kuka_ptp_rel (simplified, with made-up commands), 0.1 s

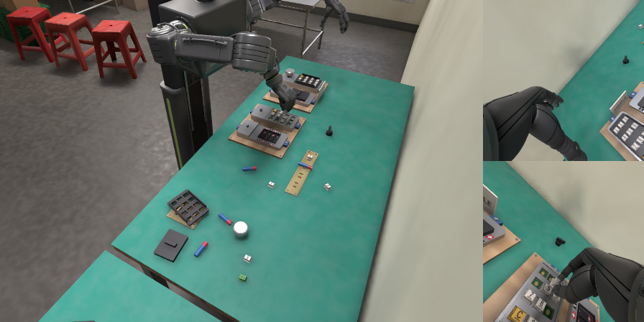R joints 102 -3 -118 121 50 -79 127, 364 86 78, 3 0 -100, 99 15 3, 2, tips 13 28 104, 14 48 105, 5 38 53, -8 35 48, -18 34 44. L joints -62 64 90 127 89 -82 10, 327 466 264, 0 0 -100, -100 0 0, 81, tips 13 10 103, 18 -89 104, 3 -90 105, -11 -90 102, -24 -88 86. Torso joints 695. Base. Camera 811 -768 763, -43 55 -72, 79 62 0

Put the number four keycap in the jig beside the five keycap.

R: PTP_REL {A1 -1.42, A2 -0.13, A3 -0.56, A4 -0.75, A5 -1.22, A6 -0.15, A7 -0.09}
R: GRIP(0.0)
R: SET_thumb({thumb_x 1.0, thumb_y 1.2, thumb_z -0.6})
R: SET_ring({ring_x -1.0, ring_y 0.9, ring_z -0.7})
R: SET_little({little_x -0.3, little_y 1.0, little_z -1.0})
L: PTP_REL {A1 -0.01, A2 -0.04, A3 -0.03, A4 0.05, A5 -0.03, A6 0.04, A7 0.01}
